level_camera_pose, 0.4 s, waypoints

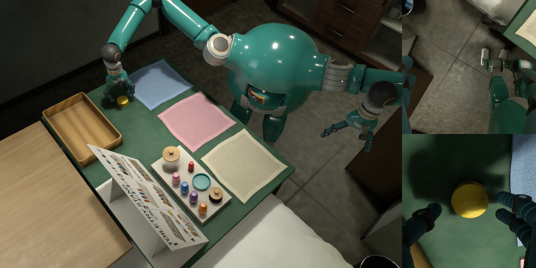R -306 1010 920, 0 100 0, 85 0 52, 66, tips 0 -42 145, 12 41 146, -12 41 147. L 542 834 589, 0 100 0, -95 0 31, 126, tips 0 75 145, 12 -74 147, -12 -74 147. Base. Camera 1057, 4 81 58, 100 -5 0
R424753480500600500585500552066t500500500i500500500m500500500 L636709397500600500405500531126t500500500i500500500m500500500 B500500500

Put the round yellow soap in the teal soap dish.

R424758480500600500585500552066
